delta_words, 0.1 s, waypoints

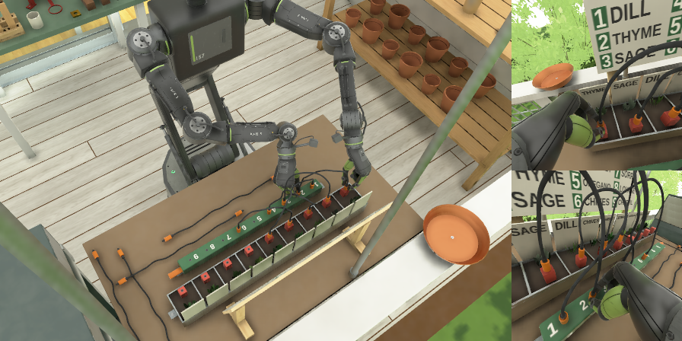R 179 1346 755, 39 90 -17, -39 -1 -92, 0, tips 16 36 123, 16 56 124, 7 44 64, -10 41 58, -21 40 52. L 346 1294 758, -30 91 -30, -70 0 71, 1, tips 15 -36 124, 16 -60 125, 7 -44 64, -10 -41 57, -22 -41 52. Base. Camera 2206, 2 85 53, 100 -3 0

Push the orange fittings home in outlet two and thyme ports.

R down 13 tipaway 1t505536481i508466479m500501498r499501499l500501499 L left 1 down 1 near 1 tipaway 0 open 13t500511500i499492500m500500501r500501503l500501503 B500500500
